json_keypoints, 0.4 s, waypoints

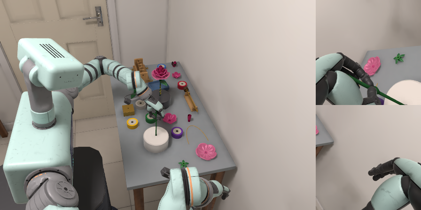R 479 -315 1103, 0 0 -100, 97 25 0, 81, tips 13 -10 103, 18 89 104, 3 90 105. L 450 159 966, 5 -7 -100, -82 57 -8, 0, tips 15 -31 91, 16 -44 92, 5 -37 53. Base. Camera 265 -609 1754, 18 72 -67, 97 -23 1
{"right": {"points": [479.0, -315.3, 1223.2, 430.6, -327.5, 1103.0, 527.9, -302.0, 1103.3], "thumb": [12.7, -10.5, 103.3], "index": [17.8, 89.1, 104.2], "middle": [3.4, 89.7, 105.2]}, "left": {"points": [443.7, 167.3, 1085.5, 442.1, 165.2, 965.1, 458.4, 153.7, 966.7], "thumb": [15.2, -30.5, 90.9], "index": [16.4, -43.6, 92.3], "middle": [5.4, -37.5, 53.0]}, "base": [0.0, 0.0, 0.000]}

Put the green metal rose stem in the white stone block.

{"right": {"points": [478.9, -315.0, 1222.7, 430.5, -327.4, 1102.6, 527.9, -301.9, 1102.9], "thumb": [12.6, -10.3, 103.3], "index": [17.8, 89.0, 104.3], "middle": [3.4, 89.6, 105.3]}, "left": {"points": [443.8, 167.5, 1087.4, 441.3, 165.8, 966.9, 459.3, 153.2, 968.7], "thumb": [15.5, -26.9, 91.2], "index": [17.9, -47.1, 92.8], "middle": [5.4, -37.5, 52.9]}, "base": [0.2, 0.1, 0.000]}
